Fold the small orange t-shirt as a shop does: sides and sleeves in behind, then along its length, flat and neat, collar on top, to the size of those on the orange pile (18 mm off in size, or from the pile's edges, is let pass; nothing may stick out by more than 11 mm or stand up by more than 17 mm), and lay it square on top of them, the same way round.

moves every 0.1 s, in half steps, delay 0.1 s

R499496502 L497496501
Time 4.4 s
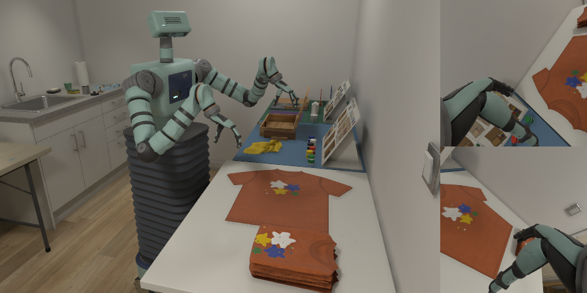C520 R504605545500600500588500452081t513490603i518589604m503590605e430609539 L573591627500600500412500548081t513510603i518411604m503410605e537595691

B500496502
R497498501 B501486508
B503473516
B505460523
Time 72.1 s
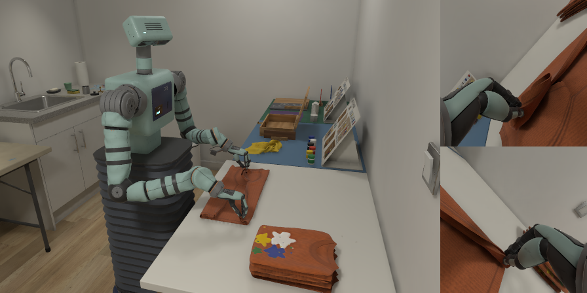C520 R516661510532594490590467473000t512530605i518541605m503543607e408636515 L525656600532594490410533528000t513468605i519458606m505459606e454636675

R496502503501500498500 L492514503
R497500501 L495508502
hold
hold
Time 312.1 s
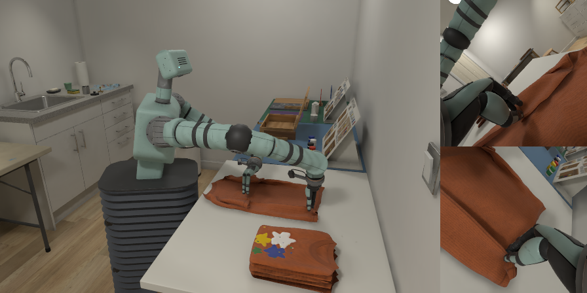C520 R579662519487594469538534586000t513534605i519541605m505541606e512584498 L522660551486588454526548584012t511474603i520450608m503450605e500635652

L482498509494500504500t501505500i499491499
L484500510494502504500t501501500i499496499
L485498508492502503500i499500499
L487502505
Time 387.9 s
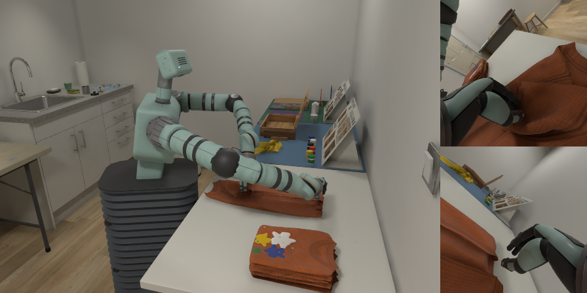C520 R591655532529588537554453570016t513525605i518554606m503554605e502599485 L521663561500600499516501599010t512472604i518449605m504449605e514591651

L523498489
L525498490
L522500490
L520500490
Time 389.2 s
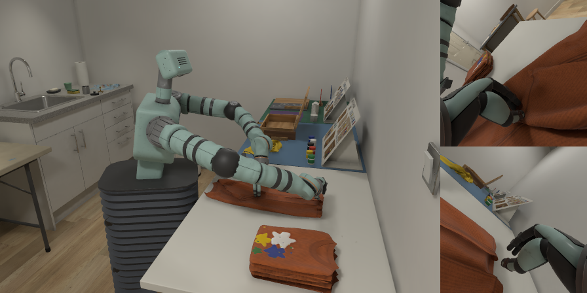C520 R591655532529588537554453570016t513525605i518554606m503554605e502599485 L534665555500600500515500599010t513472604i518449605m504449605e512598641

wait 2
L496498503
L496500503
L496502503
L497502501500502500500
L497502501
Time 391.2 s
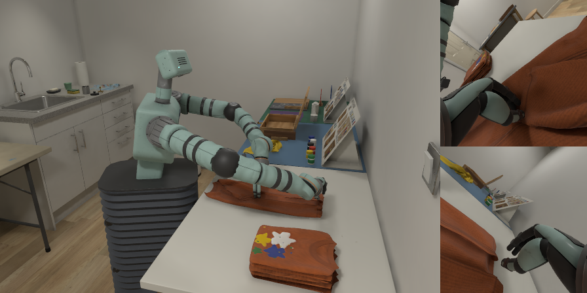C520 R591655532529588537554453570016t513525605i518553606m503554605e502599485 L534666555500600500516500599009t513471604i518449605m504450605e512599641

R464478468493514506500t500503499i500498499m500498499 L495454506t503476490i499515494m500508496
R461478466493514506500t501510497i499493498m500496498 L493458510498498499500t503476488i499516493m500509496
R460480468495510506500t500501500i500499500m500497500 L495464515497494501500t500508503i500496502m500498502
R472486480 L496478514t501507503i500498501m500497502
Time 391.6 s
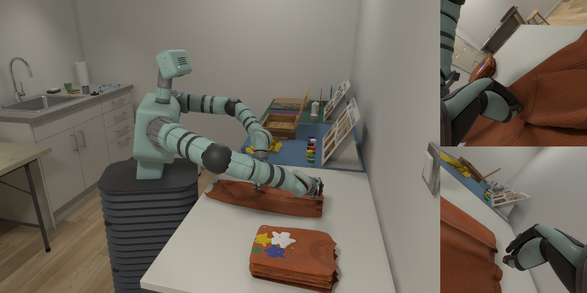C520 R584652524529591530562458567003t513532604i518547605m503550605e494591478 L534658556500600499516501599000t512459601i517455604m504456603e513593644

R488494492499502502500 Lt501496499i500505498m500501500
Lt500504502i500500501m500499501
Li500499501
L496496503m500498501
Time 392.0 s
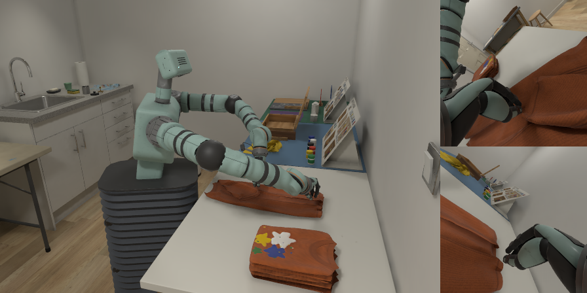C520 R581651521528592528564460565003t513532605i518547605m503547605e491589476 L533655557500600499514501599000t513463603i518454604m503455604e513592646

hold
Lt500501500
L496496503
R497484501e503496504 L497486501e495492496
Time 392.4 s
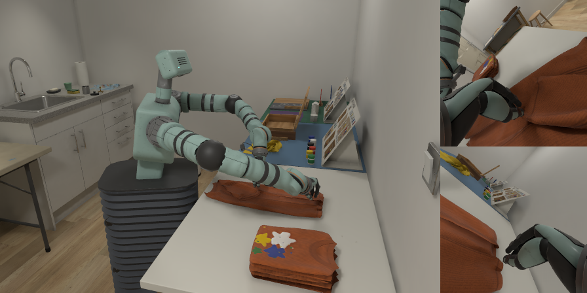C520 R581650521528592529564460565003t513532605i518547605m503547605e491588476 L533655558500600499514501599002t513468605i518453605m503453605e513592646

R497468501e500482504 L497470501e490474493
R495452502501500498500e497470505 L495456502501500498500e485462491
R494444504e498464508 L495446502e482456492
R496448503e500464509 L496448503e483458490
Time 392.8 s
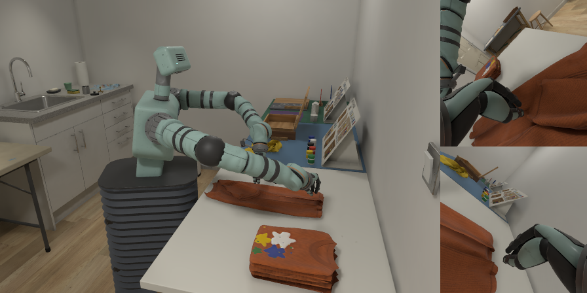C520 R581644521528592529564460565003t513532605i518547605m503547605e490584476 L533650557500600499514501599003t513468605i518453605m503453605e512586646

R499458502e502470510 L498458504e485466491
R499464502e502472510 L499464502e485468491
R499464502e502472510 L499464502e485468489
R499464502e502472510 L497464501e485470491
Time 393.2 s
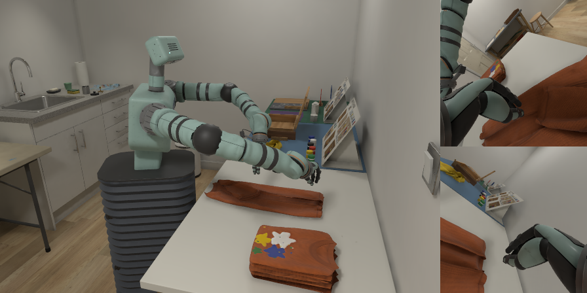C520 R581635521528591529564459565003t513532605i518547605m503547605e489576478 L533641558500600499514501599003t513468605i518453605m503453605e508576644

R496462503e502472510 L495462502e485470489
R496460503e502470510 L496460503e485464489
R498464504e504472511 L496464503e486466487
R499478502e506482511 L499476502e486478487
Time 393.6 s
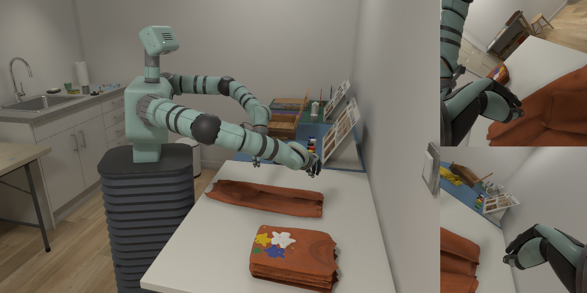C520 R581626521528591529564459565003t513532605i518547605m503547605e489568479 L533632557500600499514501599003t513468605i518453605m503453605e505568642

R499490502499500502500e505494509 L499490502e490490489
L498498504499500502500e496502494
L499498502e497502496
Le499502497
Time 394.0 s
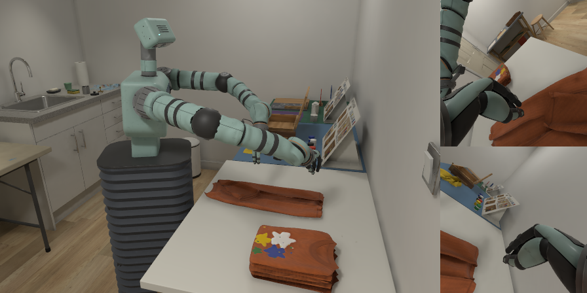C520 R581624521527592529564460565003t513532605i518547605m503547605e489566481 L533629558499600499514501599003t513468605i518453605m503453605e503564641

hold
R494496504t500497500i500503500m500503500 L493494506500498500500t500503500i500498500m500498500
R479498517499506502500t500492500i500508500m500508500 L490496517498488499500t500508500i500492500m500492500
R463504531500510504500t500487500i500513500m500512500 L485502528497478501500t500513500i500487500m500488500
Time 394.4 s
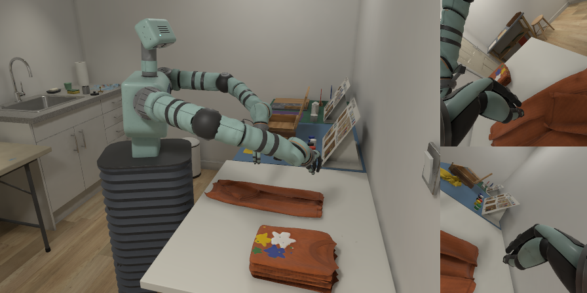C520 R581625521527592529564460565004t513531605i518547605m503548605e489566481 L533629558499600499513501599004t513469605i518453605m503453605e504564641

R455504539501512507500t500484500i500516500m500515500 L479504535496474503500t500516500i500484500m500488500
R455506541503512508500 L479506536496472503500m500488500
R456506541503512508500m500507500 L480506537496472503500
R455508541501514507500 L479506536497472505500
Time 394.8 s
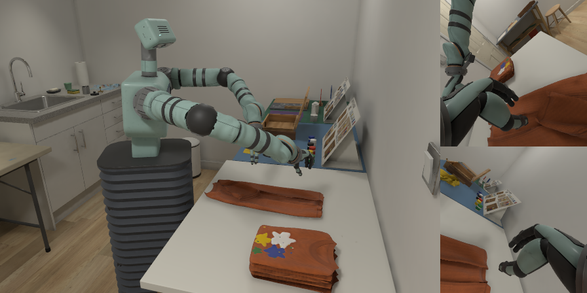C520 R572627529525593527572463559035t513516605i518564605m503563605e485562478 L530631564499600496494504600034t513484605i518437605m503439605e505559651

R455508541501514507500 L475504535497472505500e492434498
R452508542503512508500 L474506536496470505500e484412468
R448508544502512510500 L475506539496468505500
R448508546500514509500 L479504541497466505500
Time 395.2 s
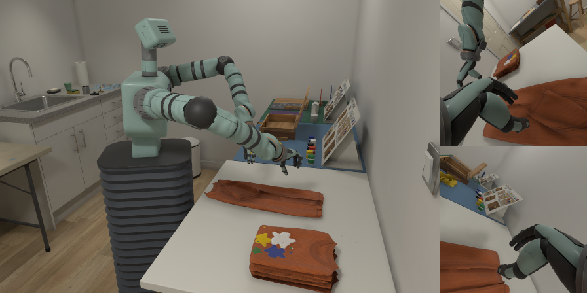C520 R562630537523594526580467550040t513513605i518566605m503566605e485556477 L525633572496600493472506596040t512487605i518435605m503434605e502543650

R448510546500516509500 L480508543497466505500
R448510549502516510500 L478508543496466503500
R448512551502514510500 L477508544496464503500e490482489
R446512550502514510500 L476508546497464505500e498494508
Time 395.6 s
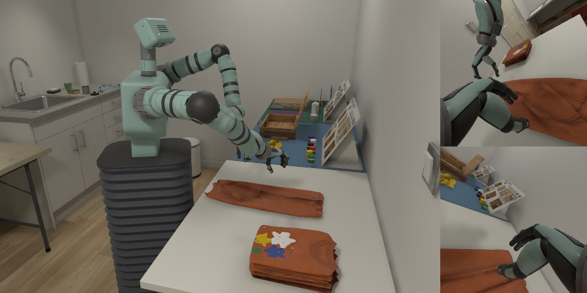C520 R551632547519595525587472540040t513513605i518566605m503566605e487553480 L520635581495599489448507585040t512487605i518435605m503434605e498531642

R444510549502516510500 L476508546497464505500e503502517
R443510551503516508500e527512522 L477508544496464503500e508508526
R444512549503516508500 L475510544496464505500e512516536
R446510550502516510500 L474508545496464505500e513522544
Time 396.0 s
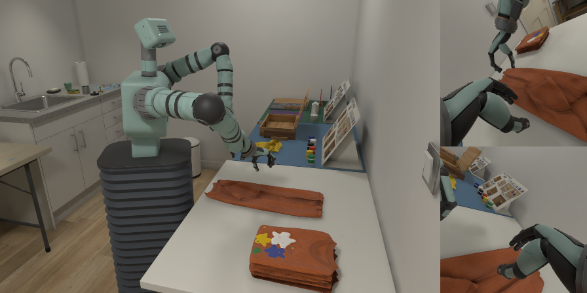C520 R539636558515596524593478529040t513513605i518566605m503566605e491556483 L515638590496599484426508567040t512487605i518435605m503434605e498531646

R446512550500514509500 L474508545498464504500e513528548
R447512548500514509500 L475508544497466505500e511532547
R449510547502516510500 L476508542496466505500e510536549
R449510547503516508500 L477508540496468505500e510544553
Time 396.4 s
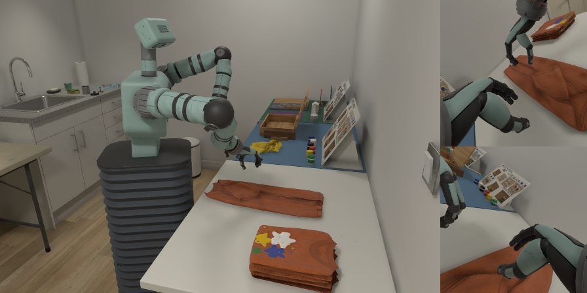C520 R528639567512596524597483519040t513513605i518566605m503566605e498562490 L511640599497598482412506547040t512487605i518435605m503434605e501536656

R450510545501514507500 L478508538496468503500e508546559
R451510543501512507500 L478508538496468503500e504548553
R455510541501512507500e512562536 L479508536496470503500e500548551
R455508541501514507500e500582529 L479506535496472503500e496550551
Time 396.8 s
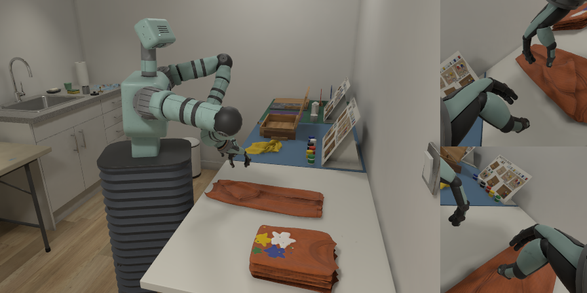C520 R516642578508597524599490506040t513513605i518566605m503566605e505571500 L505642608500597478402505521040t512487605i518435605m503434605e502546668

R454508538503514508500e491592529 L478506534496472503500e493552552
R456510537503512508500e485592528 L478508534496472503500e490554550
R459510536502512505500e479588535 L480508533496472503500e482564558
R462508533502510505500e477578535 L482506529498476504500e475568563
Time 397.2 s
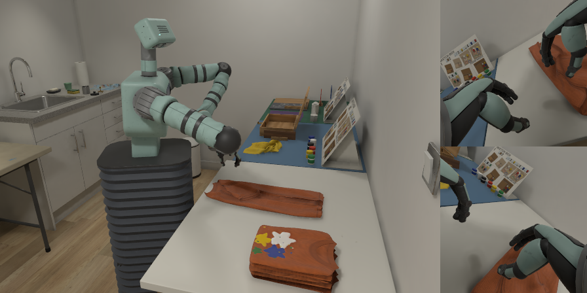C520 R506645586504597525600497495040t513513605i518566605m503566605e503591507 L501644616503597475400502499040t512487605i518435605m503434605e500558680

R475504521501506503500e483548523 L489502519499486502500e481546540
hold
hold
R499498497 L499498497500500500500
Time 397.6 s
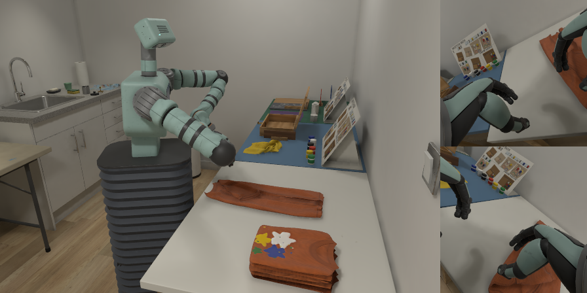C520 R501646591503597525600499490040t513513605i518566605m503566605e499602512 L499645620504597474401501487040t512487605i518435605m503434605e497568688

hold
hold
hold
R498498499
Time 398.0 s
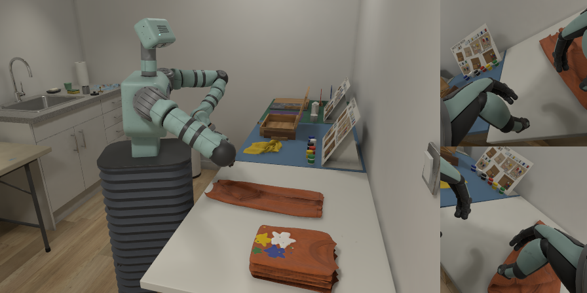C520 R501646591503597525600499490040t513513605i518566605m503566605e499602512 L499646620504597474401501487040t512487605i518435605m503434605e497568688

hold
hold
B500500499
B500500491
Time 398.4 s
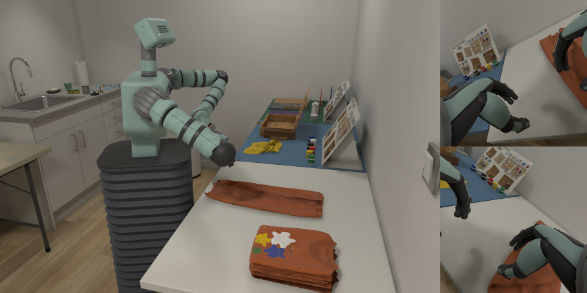C520 R501646591503597525600499490040t513513605i518566605m503566605e499602511 L499646620504597474401501487040t512487605i518435605m503434605e497568688

B501499477
B502498462
B502497449
B503497439
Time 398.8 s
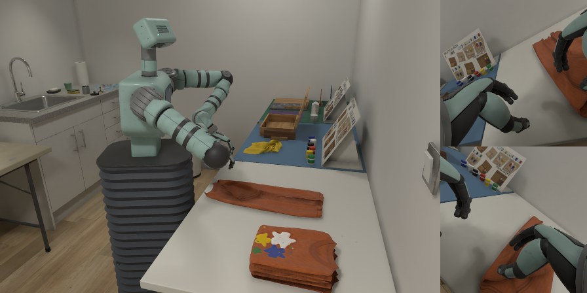C520 R501646584505597525598499482040t513513605i518566605m503566605e494602506 L501646613502597474400501496040t512487605i518435605m503434605e503568683

B503497433
B503497432
B502497436
B502497443
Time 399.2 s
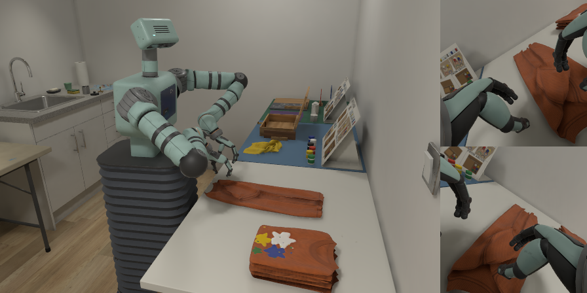C520 R498646566510597524593499462040t513513605i518566605m503566605e476602492 L505646595496597474401500516040t512487605i518435605m503434605e520568663

B502497453
B502498467
B501499484
hold
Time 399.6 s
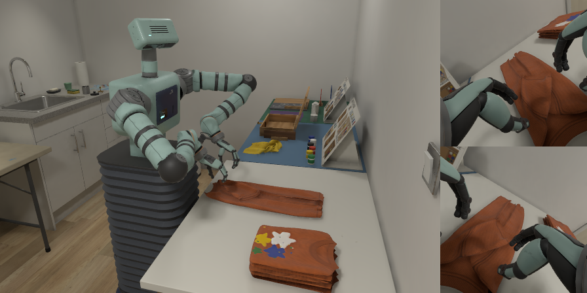C520 R494646555513597522587499451040t513513605i518566605m503566605e462602484 L505646583493597475404500528040t512487605i518435605m503434605e530568647

hold
hold
hold
hold
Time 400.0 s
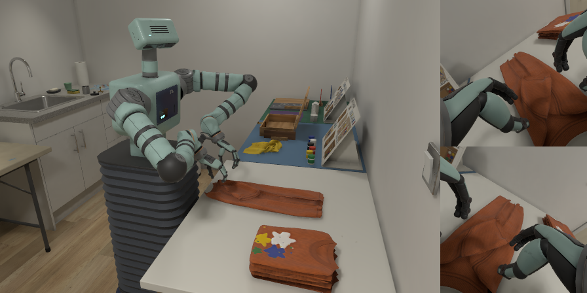C520 R494646556513597522587499451040t513513605i518566605m503566605e461602484 L505646583493597475404501528040t512487605i518435605m503434605e530568646

R498508495500502500500e484516497 L498510504e497520516
R498520490500506500500e469532496 L498522510e495542531
R498526490500508500500e463536498 L499528513e492548536
R495530491500508500500e462536500 L499532513e488548534
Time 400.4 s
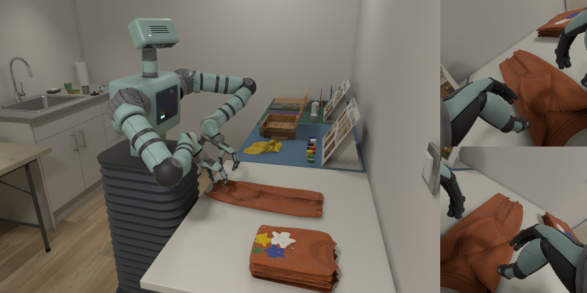C520 R494650554513597522586500448040t513513605i518566605m503566605e457605483 L505649584493597475404500528040t512487605i518435605m503434605e530572649

R497532492501508498500e461536504 L498534510e487550532
R498532495501506498500e464536507 L499534506e485548528
R499532497500504500500e467532509 L499534502e484546525
R498532499e469528510 L498534499e483546523
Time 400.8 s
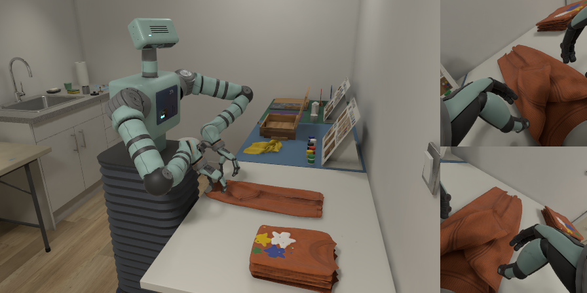C520 R494657553514597522583500444040t513513605i518566605m503566605e449613484 L505657586493597475404500528040t512487605i518435605m503434605e527583656

R497532501e472526509 L497530501e482542520
R497528501e474522508 L497526501e482536520
R497514501e484512506 L499514502e488522512
L499502502500500500500e496506505
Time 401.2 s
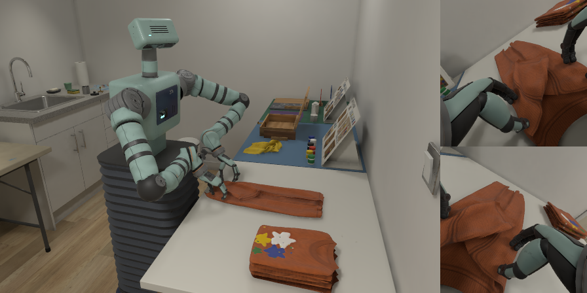C520 R494664552514597521583500444040t513513605i518566605m503566605e443619486 L505664586493597475404500528040t512487605i518435605m503434605e523593661

hold
L498498499
hold
hold
hold
L498498499
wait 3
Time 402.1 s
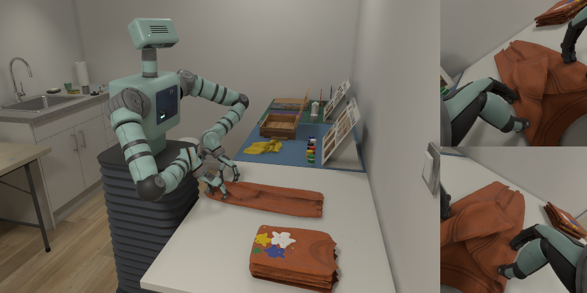C520 R494664552515597521583500444040t513513605i518566605m503566605e442620487 L505664586493597475404500528040t512487605i518435605m503434605e522594661

L498498499
R499500502 L498500499
R499502502
L498502499
R498502499
L497502501
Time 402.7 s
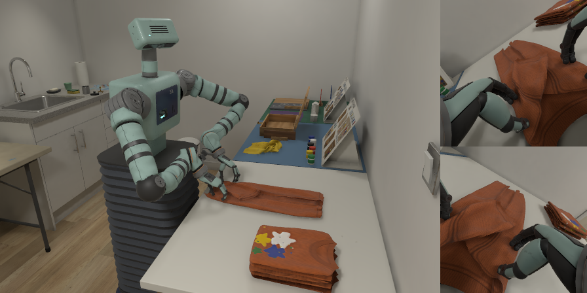C520 R494665553515597521583500444040t513513605i518566605m503566605e442620487 L505665586493597475404500528040t512487605i518435605m503434605e522594661

R499500502
L498498499
hold
R498498499
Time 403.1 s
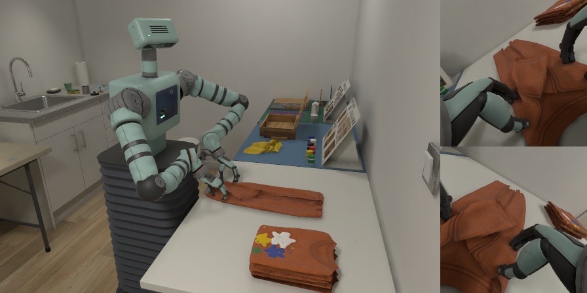C520 R494665553515597521583500444040t513513605i518566605m503566605e442620487 L505666585493597475404500528040t512487605i518435605m503434605e522594661

Lm500501500
hold
L497500501
R499500502
L498500499
L498502499
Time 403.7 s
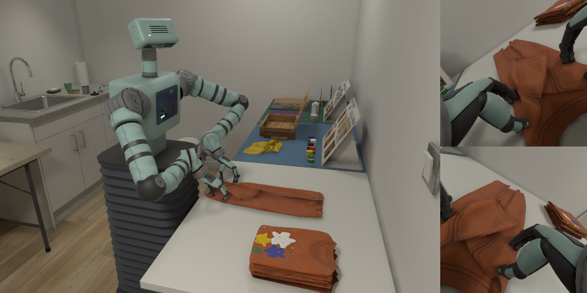C520 R494666553515597521583500444040t513513605i518566605m503566605e442620487 L505666586493597475404500528040t513487605i518435605m503434605e522595661

hold
R498500499m501500500
R497500496500496500500 L497500501
R496498494500492500500 L499500502
R497500492500490500500 L498500504
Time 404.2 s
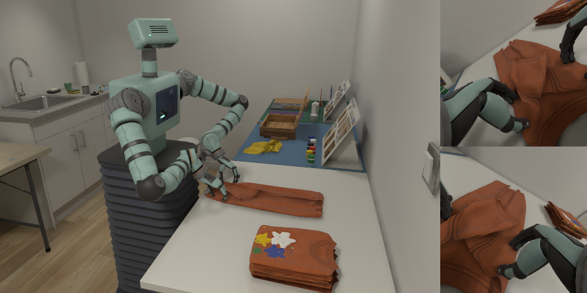C520 R494666552514597521583500445040t513513605i518566605m504565605e442619486 L505666585493597475404500528040t513487605i518435605m503435605e522595661

R497500492500490500500m499500500 L498500504
R497500492500490500500 L498502504m500499500
R497500492502490501500 L500502504
R497500492502490501500m499501501 L499502506
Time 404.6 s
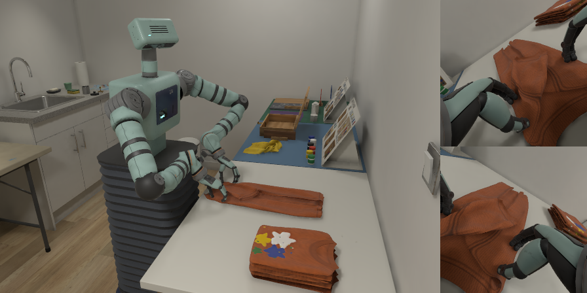C520 R494666551513597522587500451040t513513605i518566605m504565605e442616483 L505666586493597475404500528040t513487605i518435605m504435605e521595661

R498502490500488500500 Lt499501499
R497502492500488500500m499502501 L500502504
R495502491500490500500t499500499 L500502504
R497502492500490500500m499503501 L498502504t498501500
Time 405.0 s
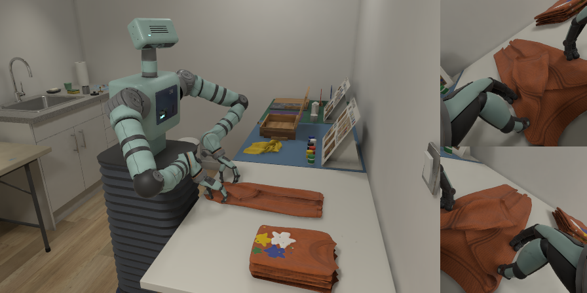C520 R493666549511597524591500459039t513513605i518566605m504564605e443611479 L505666587493597475404500528040t514487604i518435605m504434605e521595662

R497502492500492500500 L497502505m499499501
R497502492499492502500t499500500
R498502495501494503500t500500501m499504502 L498504504t497500500
Lt497500501
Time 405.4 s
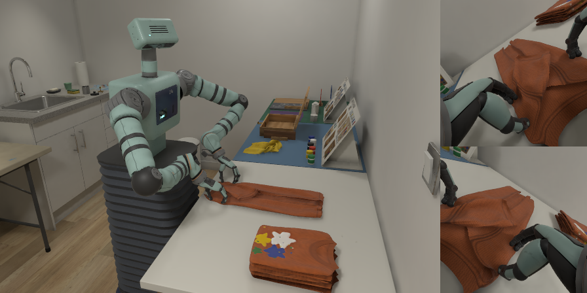C520 R493666547510597524594499465040t513513604i518566605m503565605e442608476 L505666587493597475404501528040t514487604i518435605m504434605e521594663

L498502504
hold
Rm499504501
R498502499 L499504502t497501500
Rm499505501
Ri500499500
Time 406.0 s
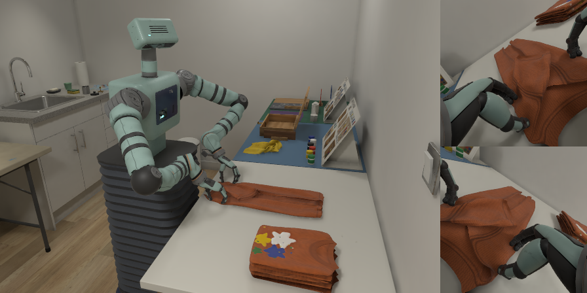C520 R493666547509597525594500467040t513513605i518566605m503565605e442608475 L505666587493597475404501528040t513487605i518434605m504434605e521594663

hold
R500496500 L499498502t497501499m499499501
R500486500 L498490504e498502510
R506478496 L504482500m499500501e494502517
R516476494m500498500 L517476497t500501500m500501500e498492514
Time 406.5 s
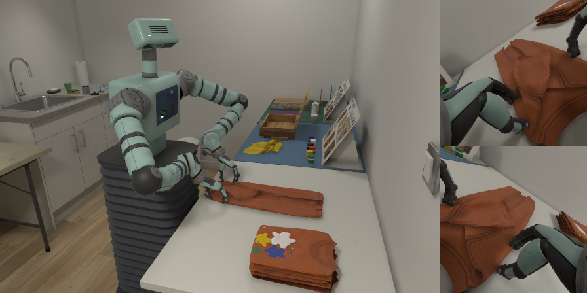C520 R493665547508597525594500467042t513513605i518565605m503569606e442607475 L505665587493597475404500528041t511487604i518434605m503433606e521595663

R529478489496500500500m501497499 L528476491503500499500t502500500m501501499e510478498
R543478483489500504500m501497499 L542478486510500498500
R555482477486502507500 L553484481514500498500
R563490474484502506500i500501500e547476513 L561492478517502497500
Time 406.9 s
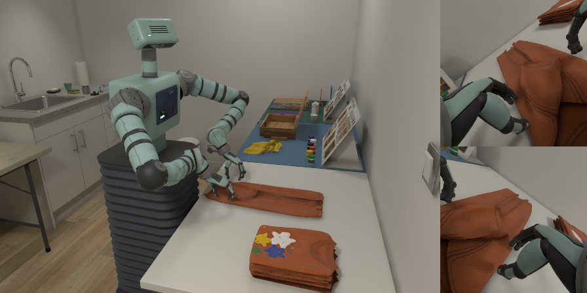C520 R499661544507597521594500466040t513513605i518565605m503567605e447603475 L511661586493597479404500528040t512488604i518434605m503435605e523591663

R564498477484502506500e546478515 L563498479517502497500
R561506478484502506500e542484520 L560504480517502497500
R549512481488500503500 L545512484512502497500
R530518488 L528518491
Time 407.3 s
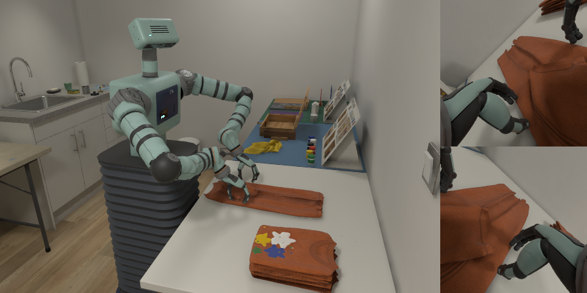C520 R515662538502600508594501465041t513513605i518566605m504566605e457599478 L527662581495600493405497530040t512487604i518434605m504435605e526584656

R514518493 L513520495501500498500
R504518497 L503518499
R497514501 L499514502
R497508501 L497510501
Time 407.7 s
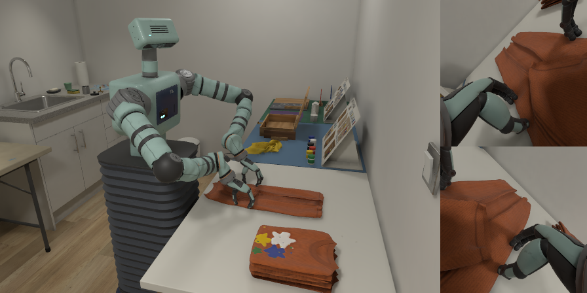C520 R518666536502600507594500465041t513513605i518566605m504566605e458600480 L530666580496600494405498530040t512487604i518435605m504435605e526586653

R497506501 L497508501
Ri500499500
Rt500500499 Lt500500501
hold
Lt501500501
hold
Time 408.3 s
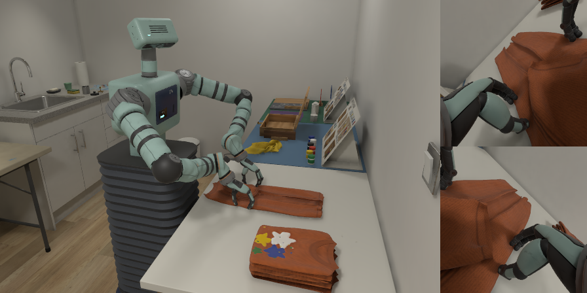C520 R518667536503600507594500465040t512513604i518566605m504566605e458601481 L530666580496600494405498530040t512487605i517435605m504435605e526587653

hold
R498494499i500498500 L497498501i501499501e503494495
R500484500 L499488502
R511478496 L510482498t501500500
R521476492t500500501i499500500 L521478492
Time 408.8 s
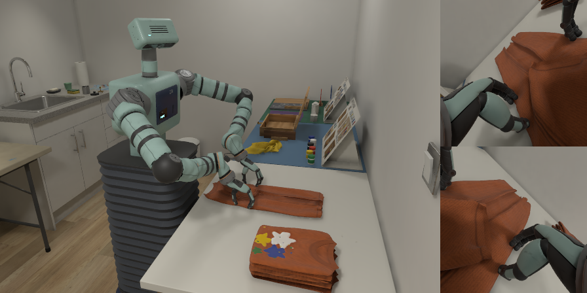C520 R518665536502600507594500465040t512513604i518565605m504566605e458600480 L530666580495600494405497530040t513487605i518434606m504435605e526585653

R535476487500502500500i500501500 L535476487t500500499i499500500
R548480483e526476506 L548478483500502500500
R558486481500502500500 L559486479500504500500t499500500
R564496477 L564496477e506486478
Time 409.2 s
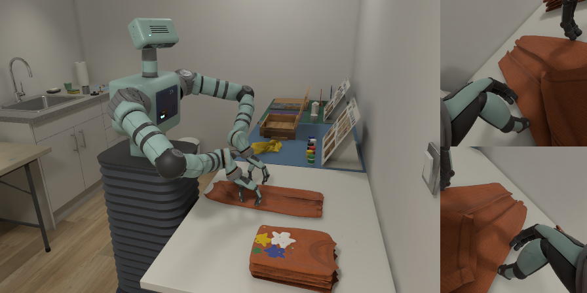C520 R526661533502600507593500464040t512513605i518565605m504566605e462596480 L538661577496600494405497530040t513487604i518434606m504435605e528581652

R562502476500502500500 L563502479501502498500e504492473
R554508479 L555508482501504498500e500500476
R537514487 L537514487
R519516491 L521518492498500499500
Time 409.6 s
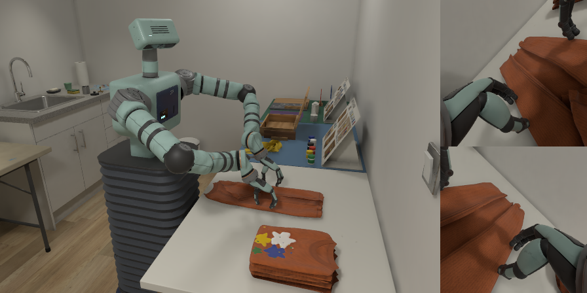C520 R540662529501600507593501463040t512513605i518565605m504566605e467594484 L552663572495600495406497533040t513487605i517434606m504435605e529580647

R506516496 L507518499
R500514500 L500514500
R499512502 L497512501
R499510502 L497512501i501500499
